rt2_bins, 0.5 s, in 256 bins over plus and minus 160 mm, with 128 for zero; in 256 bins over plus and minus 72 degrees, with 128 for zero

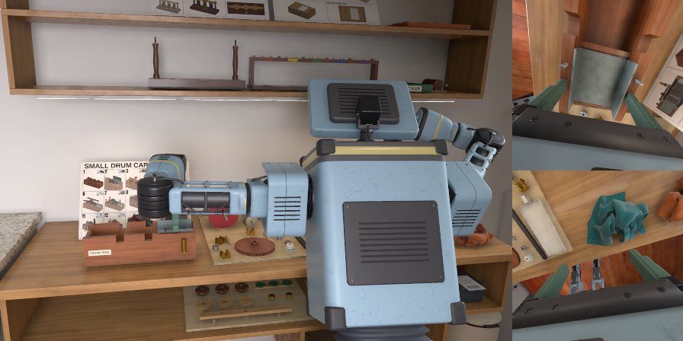R 381 -204 280, 0 0 -100, 0 -100 0, 110. L 370 559 116, 0 1 -100, 100 9 0, 108. Base. Camera -1065 449 654, 96 -11 -24, -11 -99 2

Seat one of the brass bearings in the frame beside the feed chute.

0 128 128 128 128 128 128 0 135 110 155 128 128 125 5 128 128 128
